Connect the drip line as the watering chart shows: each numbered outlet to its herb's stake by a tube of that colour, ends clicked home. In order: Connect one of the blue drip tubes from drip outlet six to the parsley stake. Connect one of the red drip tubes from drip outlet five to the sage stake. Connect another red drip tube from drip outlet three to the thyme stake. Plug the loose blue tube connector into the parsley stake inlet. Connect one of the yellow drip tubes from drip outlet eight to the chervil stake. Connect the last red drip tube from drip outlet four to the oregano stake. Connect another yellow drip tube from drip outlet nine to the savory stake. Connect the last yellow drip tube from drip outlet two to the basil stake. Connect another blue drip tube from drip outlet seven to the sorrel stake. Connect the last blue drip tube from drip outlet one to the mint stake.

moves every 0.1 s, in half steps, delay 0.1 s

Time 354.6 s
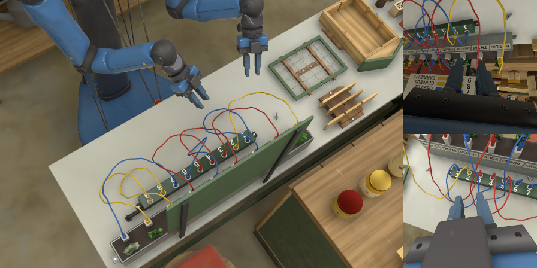C568 R522848413555577467448500415026e424846450 L563847440510576436599500515026e500848510

done
